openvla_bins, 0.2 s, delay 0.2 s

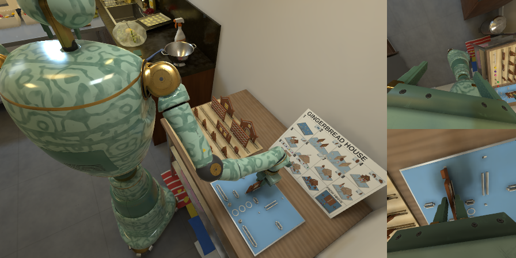R 313 245 933, -3 64 77, 47 69 -55, 18. L -545 -395 847, -3 64 77, 100 5 0, 110. Base. Camera 942, 3 -64 -77

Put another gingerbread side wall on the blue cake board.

127 112 111 128 126 126 41 128 128 128 128 128 128 255 128 128 128
